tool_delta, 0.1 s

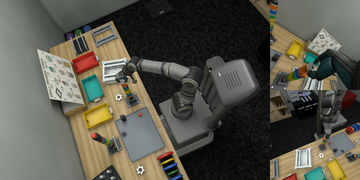R -263 1168 539, 0 100 0, -100 0 2, 14, tips 13 22 104, 13 59 106, 6 38 54. Base. Camera 2268, -15 92 37, 99 16 0

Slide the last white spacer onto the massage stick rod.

R500501505500500500487t501507498i501493499m500500500 B500500500
